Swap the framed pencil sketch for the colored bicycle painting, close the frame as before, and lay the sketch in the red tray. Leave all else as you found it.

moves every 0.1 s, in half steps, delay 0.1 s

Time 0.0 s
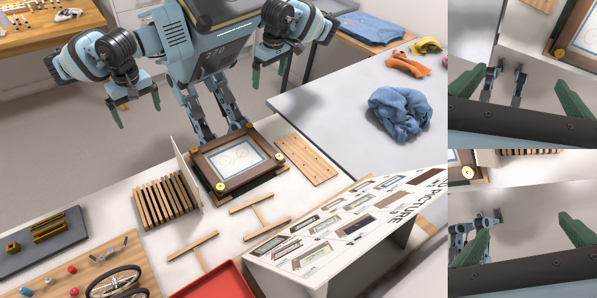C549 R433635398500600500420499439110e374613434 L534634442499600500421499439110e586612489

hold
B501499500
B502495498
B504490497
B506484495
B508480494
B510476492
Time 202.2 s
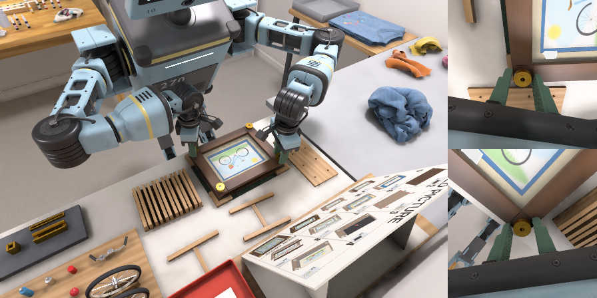C549 R471669396500600500517500401033e406611353 L539668385500600500456500590033e578610451

R500500500500392500500 L501500498500390500500
R500500500500390500500 L500498500498390499500
R500500500500390500500e500496500 L500500500500392500500e500496500
R500500500500390500500 L500500500500392500500
R500500500500390500500 L500500500500390500500
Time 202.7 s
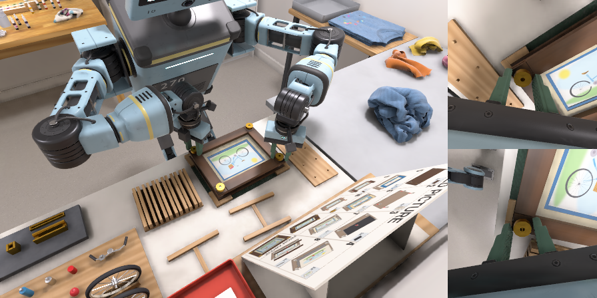C549 R471669395500600500590500456033e406611353 L539668385500600500401500517033e578609451

R500500500500392500500e498498499 L500500500500390500500e498494499
R500500500500392500500 L500500500500390500500
R500500500500390500500 L498500499498390499500
R500500500502390501500e498500499 L500502500498392499500
R500500500500390500500 L500500500500392500500
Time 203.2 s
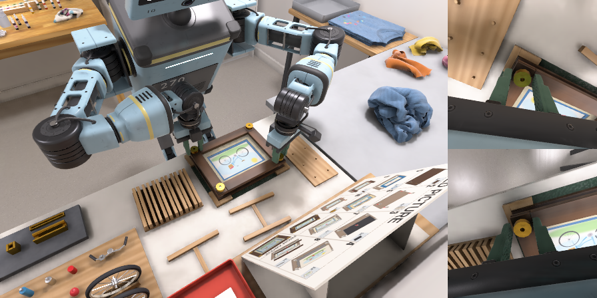C549 R471669396500600500583500556033e406611353 L539668385500600500437500423033e578609451

R500500500501390498500 L500500500500390500500e500494500
R500500500501392498500e496498500 L500500500500390500500
R500500500500392500500 L500498500498392499500
R500500500500398500500 L500500500498398499500
R500502500500436500500 L499504502500436500500
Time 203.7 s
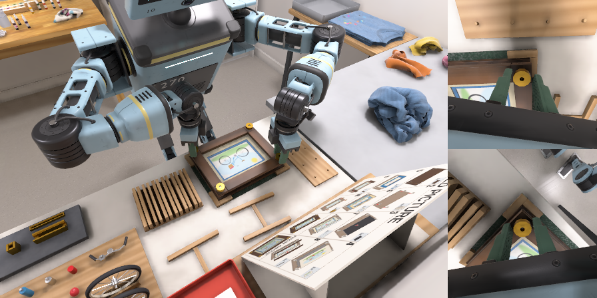C549 R470669396500600500494500600033e406610353 L539667385500600500534500406033e578607451

R502500501500486500487 L500502500500486500487
R502500501500544500500e503494499 L500502500500544500500e498498499
R500500500500588500500 L500500500500588500500
R500500500500606500500 L500500500502606501500
R500500500500610500493e500498500 L500500500502610501493e500502500
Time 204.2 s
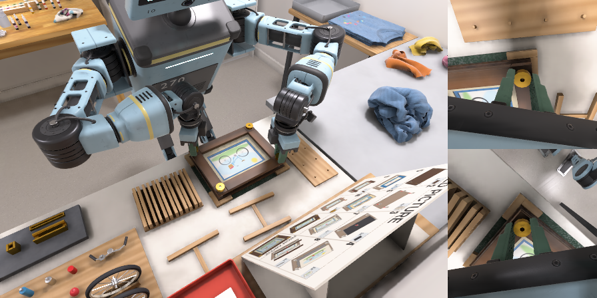C549 R471669396500600500520500598025e406611353 L539668385500600500509500400025e578608451

R500500500500610500504 L500500500500610500504
R500500500500610500500 L500500500500610500500
R500500500500610500500 L500500500502610501500e500502500
R500500500499610502500 L500500500502610501500
R500500500499610502500e503496499 L500500500500610500500e498500499
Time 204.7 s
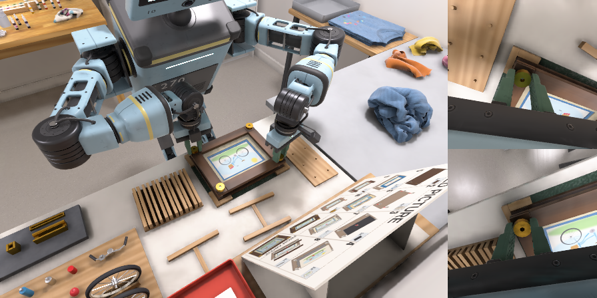C549 R471669396500600500595500531025e405611353 L539668385500600500418500443024e578609451

R502500501500610500500 L500500500500608500500
R502500501500610500500 L500500500502608501500
R500500500500608500500e500496500 L500500500502610501500e498500499
R500500500500608500500 L500500500502610501500
R500500500500610500500 L500500500502610501500
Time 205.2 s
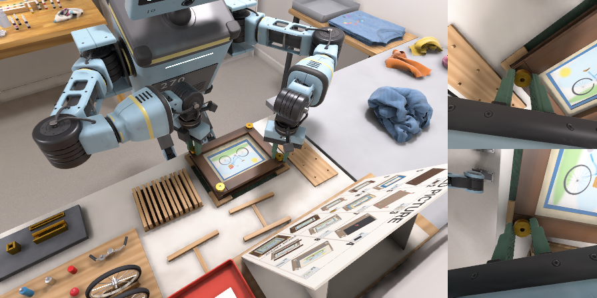C549 R471669396500600500575500433024e406611353 L539668385500600500409500542024e578609451

R500500500500610500500 L500500500502610501500e500500500
R500500500500610500500 L500500500502610501500
R500500500500610500500e502494501 L500500500502610501500
R500500500500610500500 L500500500502610501500
R500500500500610500500 L500500500502610501500e500500500
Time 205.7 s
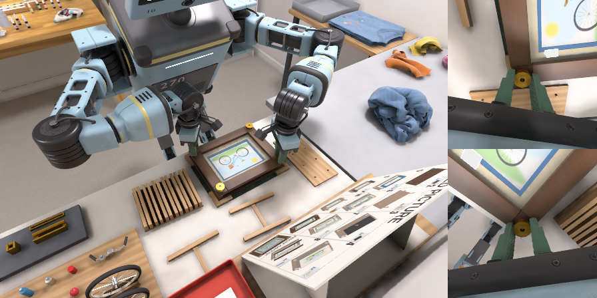C549 R471670396500600500469500405024e405611353 L539668385500600500502500600024e578611451

R500500500500610500500 L500500500502608501500
R500500500500608500500 L500500500500608500500
R500500500502608501500e502496501 L500500500500610500500e500498500
R500498500502610501500 L500500500500610500500
R500498500499610502500 L500500500500610500500
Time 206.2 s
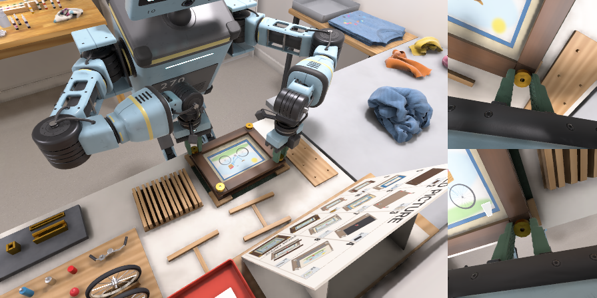C549 R471670396500600500402500479024e405611353 L539668385500600500588500548024e578611451

R500498500499610502500 L500500500500610500500e500500500
R502498501500602500500 L500500500500602500500
R502498501500564500500 L500500500500562500500
L500498500501522498500
hold
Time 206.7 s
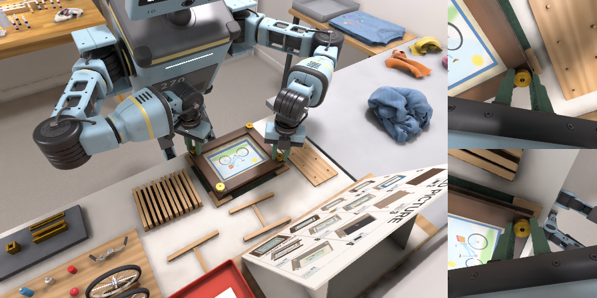C549 R471670396500600500412500547024e406611353 L539668385500600500598500480024e578611451

L500498500500500500500
R500498500500492500514 L500498500500492500515
R500498500500454500509e502494501 L500498500500452500509
R500500500500412500500 L500500500500412500500
R500500500500392500500 L500500500500394500500e500496500
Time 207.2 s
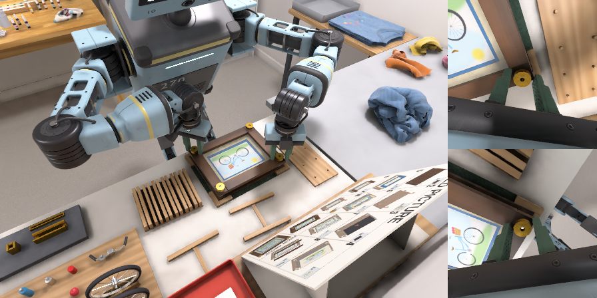C549 R471669396500600500403500525033e406611353 L539668385500600500600500505033e578611451

R500500500502390501500e500496500 L500500500498390499500
R500500500502392501500 L500500500498390499500
R500500500500390500500 L499502502500392500500
R500502500500390500500e500500500 L500502500500392500500e499498497
R500500500500390500500 L500500500500390500500
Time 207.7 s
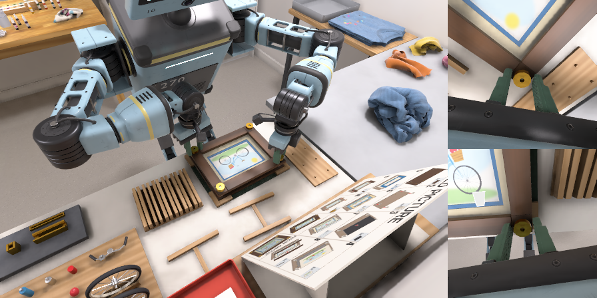C549 R471669396500600500438500421033e406611353 L539668385500600500537500593033e578610451

R500500500500390500500 L500498500500390500500
R500500500500390500500e500498500 L500500500500390500500e500496500
R500500500501392498500 L500500500500390500500
R500500500501392498500 L500500500500390500500
R500500500500390500500e502496501 L500500500501392498500e499496497
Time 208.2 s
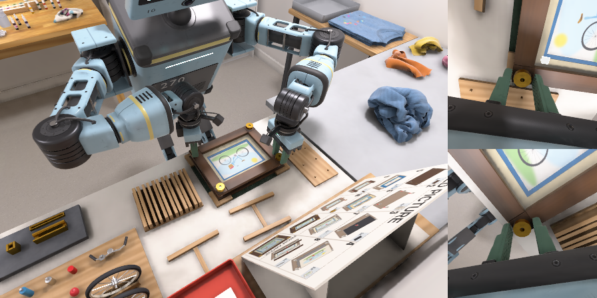C549 R471669396500600500527500404033e406611353 L539668385500600500446500584033e578610451

R500500500500390500500 L500500500501392498500
R500500500500390500500 L500500500498390499500e500496500
R500500500500392500500 L500500500498390499500
R500500500500392500500e500496500 L500500500500390500500e502494504
R500500500500390500500 L499500502500390500500
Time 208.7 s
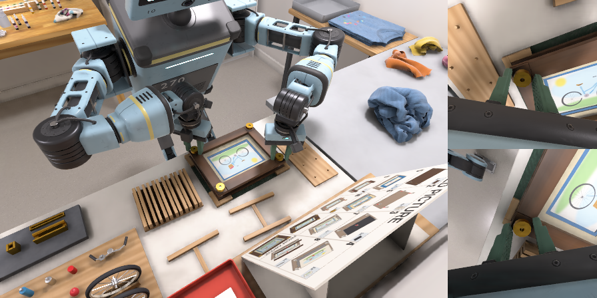C549 R471670396500600500599500485033e406611353 L539668385500600500401500485033e578609451

R500500500500390500500 L500500500498392499500
R500500500501390498500e500498500 L500500500498392499500e499496502
R500500500501390498500 L500500500500390500500
R500500500500392500500 L500500500500390500500
R500500500500392500500e500498500 L500500500498390499500e502494501
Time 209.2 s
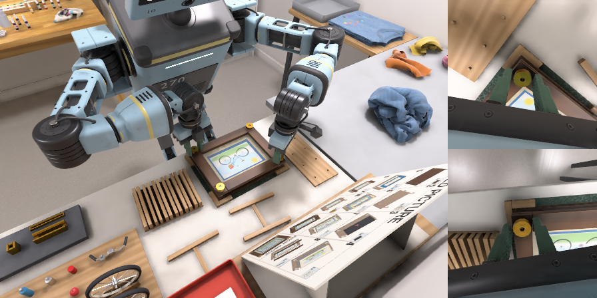C549 R471670396500600500570500572033e406611353 L539668385500600500454500411033e578608451

R500500500501390498500 L500500500498390499500
R500500500501390498500 L500500500498392499500
R500500500500398500500e500498500 L500500500500398500500e500494500
R500500500500438500500 L500500500500436500500
R500500500500486500487 L500500500500486500487
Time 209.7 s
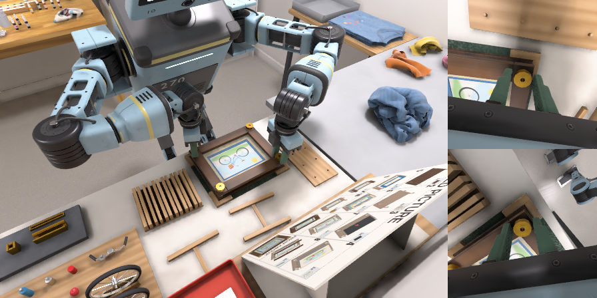C549 R471669396500600500480500598033e406611353 L539668385500600500548500412033e578608451

R500500500500542500500 L500502500500544500500
R500500500500588500500 L500500500500588500500
R500498500500608500500e500498500 L500500500500608500500e501500503
R500498500500610500500 L500500500502610501500
R500498500500610500492 L500500500502610501493
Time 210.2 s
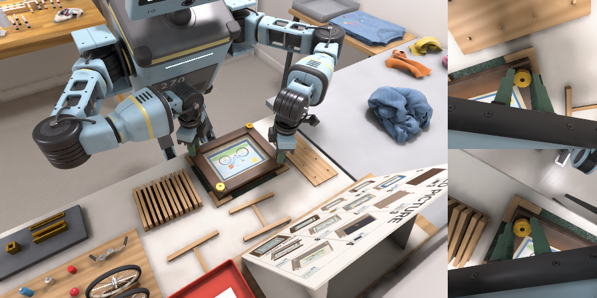C549 R471670396500600500550500587025e406611353 L539668385500600500477500403025e578608451

R500498500499610502500e502496501 L500500500502610501500e501502498
R500498500499610502500 L500500500500610500504
R500498500500610500500 L500500500500610500500
R500498500500610500504e500498500 L500500500502610501500e498498499
R500498500500608500500 L500498500502608501500
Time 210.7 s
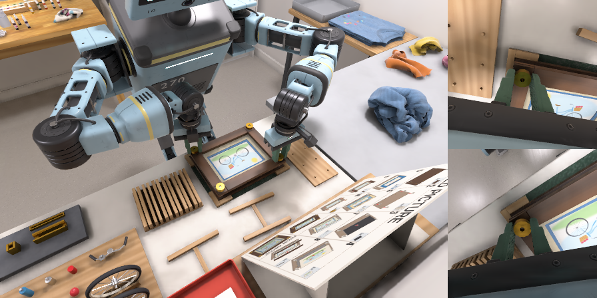C549 R471670396500600500599500510025e406611353 L539668385500600500408500462025e578609451

R500498500499608502500 L500498500500608500500
R500498500499610502500e504496500 L500498500500610500500
R500498500500610500500 L500498500502610501500e500500500
R500498500500610500500 L500498500502610501500
R500498500500610500500 L500498500500610500500
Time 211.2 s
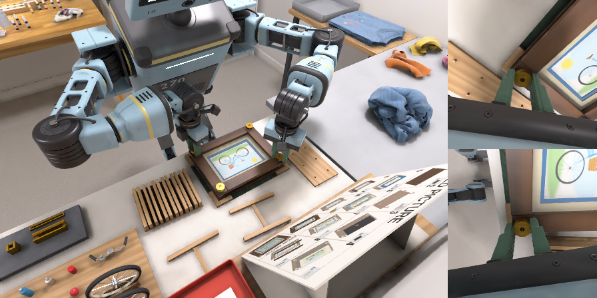C549 R471670396500600500550500413025e406611353 L539668385500600500427500568025e578610451

R502498501500610500500 L499498502500610500500e500498500
R502498501500610500500 L499498502502610501500
R500498500500608500500e502496501 L499498502502610501500
R500498500500608500500 L499498502502608501500e498500496
R500498500500610500500 L499498502502608501500
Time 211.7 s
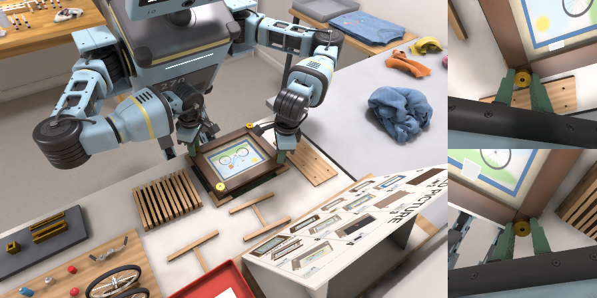C549 R471670396500600500460500408025e406611353 L539668385500600500513500599024e578610451

R500498500500610500500 L500498500502610501500
R500498500500610500500 L500498500502610501500e498498496
R500498500499610502500 L500498500500610500500
R500498500499610502500 L500498500500610500500
R500498500500610500500e500494500 L500498500500610500500e501498503
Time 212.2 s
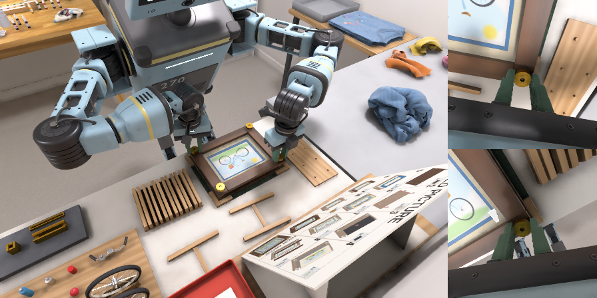C549 R471670396500600500400500500025e406612353 L539668385500600500596500529024e578611451

R500498500500602500500 L500498500500602500500
R500498500500562500500 L500498500500562500500
R500498500500522500500 L500498500500522500500
hold
hold
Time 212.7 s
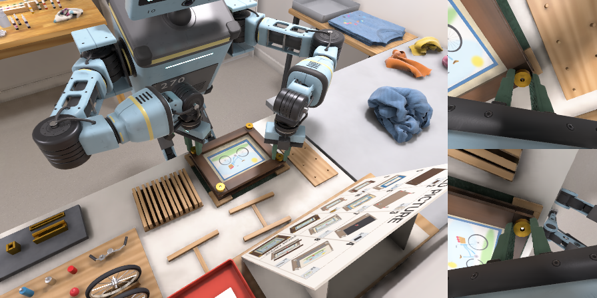C549 R471670396500600500412500547025e406611353 L539668385500600499598500480024e579611451

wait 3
R500496500 L500496500
hold
hold
R499496502500454500515 L499496502500452500514
R499496502500406500508 L499496502500406500509e498494496
R499498502500390500500e500494500 L499500502500392500500
R500500500500390500500 L500502500500392500500
R500502500500392500500 L502502501500390500500
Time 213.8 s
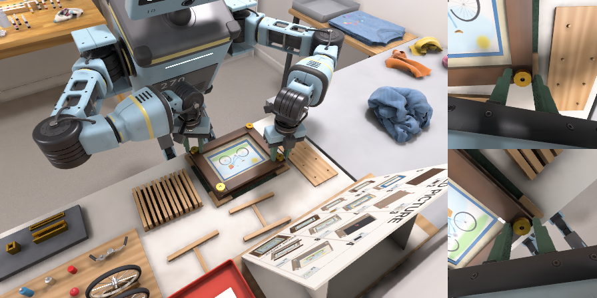C549 R471669396500600500400500493033e406611353 L539668385500600500594500535033e578610451

R500502500500392500500 L502502501501390498500
R500500500501390498500e500496500 L500500500500390500500e498496496
R500500500500390500500 L498500499498390499500
R500500500500390500500 L500498500498392499500
R502498501500390500500e498498499 L500498500500392500500e500494500
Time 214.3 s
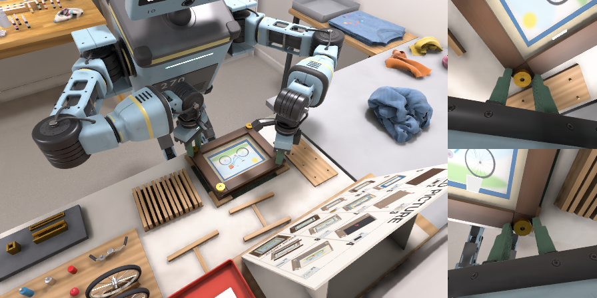C549 R471669396500600500456500410033e406611353 L539668385500600500516500599033e578610451

R500500500500392500500 L500500500500390500500
R500500500500392500500 L500500500500390500500
R500500500500390500500e500498500 L499502502500392500500e499498497
R500500500500390500500 L500500500500390500500
R500500500500390500500 L500498500500390500500e500494500
